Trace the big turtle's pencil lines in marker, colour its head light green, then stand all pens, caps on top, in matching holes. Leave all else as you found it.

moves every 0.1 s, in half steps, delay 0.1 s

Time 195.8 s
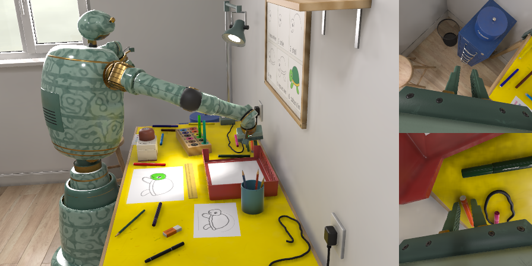C520 R551685705516589542401513509023e485608648 L402632853545585528553500415023e307600843

R500500500500500500477
hold
hold
hold
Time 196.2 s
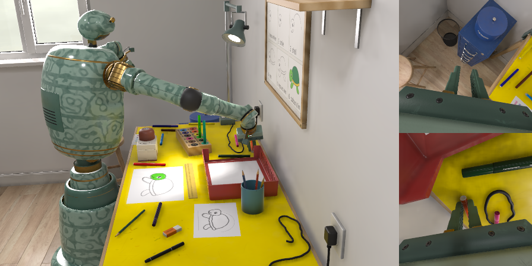C520 R552685705516589542401513509011e485608648 L402632853545585528553500415023e307600843

R500496498
R497474494500496498500
R493448491497490494500
R486434498488470483500
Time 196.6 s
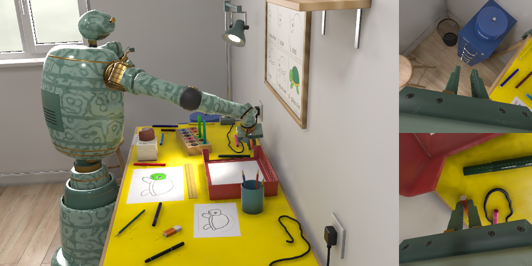C520 R551682704516589542401515507011e485607647 L402632853545585528553500415023e307600843

R479434510479446474500
R480448522475434471500
R481464530475428469500
R482474534475428473500
